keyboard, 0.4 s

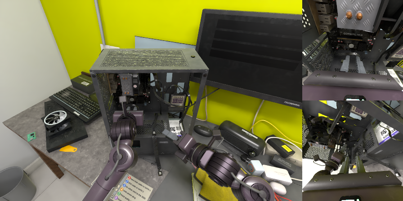R 61 436 353, -60 26 75, 47 88 7, 20. L -85 440 498, 1 37 93, 100 -1 0, 19. Base. Head 0 38. Camera 680, 0 61 79, 100 0 0

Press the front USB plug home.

L> a7 r17 s73 i7 e4 l3
